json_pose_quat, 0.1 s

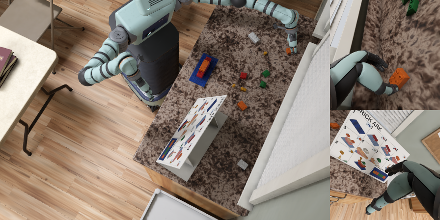R 476 -314 292, 0 0 -100, 100 0 0, 81, tips 13 -10 103, 18 89 104, 3 90 105. L 700 521 49, 13 23 -96, -87 49 0, 46, tips 13 -10 104, 18 -68 106, 3 -68 106. Base. Camera 1076 -580 1870, -28 17 -95, 62 78 -5
{"right": {"position": [0.476, -0.314, 0.292], "rotation": [0.001, -0.707, -0.707, 0.000], "gripper": 0.081, "thumb": [0.013, -0.010, 0.103], "index": [0.018, 0.089, 0.104], "middle": [0.003, 0.090, 0.105]}, "left": {"position": [0.700, 0.521, 0.049], "rotation": [0.115, -0.502, 0.855, 0.070], "gripper": 0.046, "thumb": [0.013, -0.010, 0.104], "index": [0.018, -0.068, 0.106], "middle": [0.003, -0.068, 0.106]}, "base": [0.000, 0.000, 0.000]}

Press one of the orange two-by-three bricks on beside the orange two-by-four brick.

{"right": {"rotation": [0.002, -0.707, -0.707, 0.000]}, "left": {"position": [0.701, 0.521, 0.049], "rotation": [0.116, -0.502, 0.854, 0.070], "index": [0.017, -0.068, 0.106]}}
